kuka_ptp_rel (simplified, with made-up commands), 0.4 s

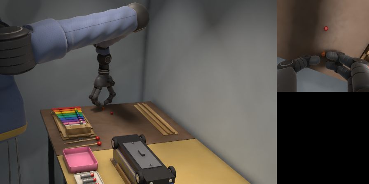R joints 100 5 -118 82 -65 13 -4, 812 102 27, -1 0 -100, -99 15 1, 15, tips 0 -19 159, 15 18 160, -15 18 160. Torso joints 651. Base. Camera -525 -1239 719, 74 60 -31, 65 -76 6

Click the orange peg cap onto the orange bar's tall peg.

PTP_REL {A1 -1.45, A2 -0.34, A3 -0.48, A4 -0.80, A5 0.70, A6 -1.00, A7 -0.28}
GRIP(10.5)
SET_thumb({thumb_x 0.0, thumb_y 3.9, thumb_z 0.0})
SET_index({index_x 0.0, index_y -4.3, index_z 0.7})
SET_middle({middle_x 0.0, middle_y -4.2, middle_z -0.2})
